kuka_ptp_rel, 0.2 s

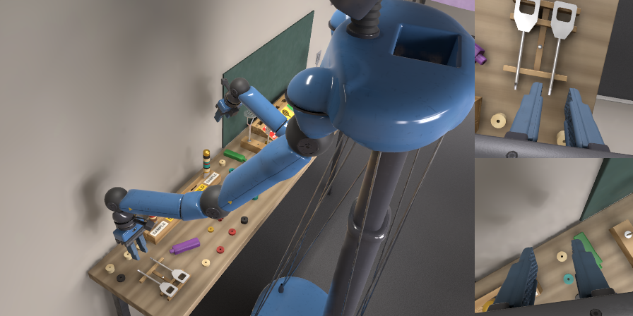R joints 11 7 112 -10 -90 -162, 546 -343 265, 43 -26 -87, -51 -86 0, 41. L joints 10 32 53 -5 -99 -21, 554 321 130, -25 5 -97, 18 98 0, 28. Torso joints 832. Base. Camera -54 1046 1296, 27 -72 -64, -93 -38 3

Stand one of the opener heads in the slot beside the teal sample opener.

R: PTP_REL {A1 0.08, A2 0.33, A3 0.60, A4 0.06, A5 -0.93, A6 -0.22}
L: PTP_REL {A1 -0.09, A2 -0.30, A3 1.60, A4 -0.03, A5 -1.32, A6 -0.03}
SET_torso({t1 -18.5})
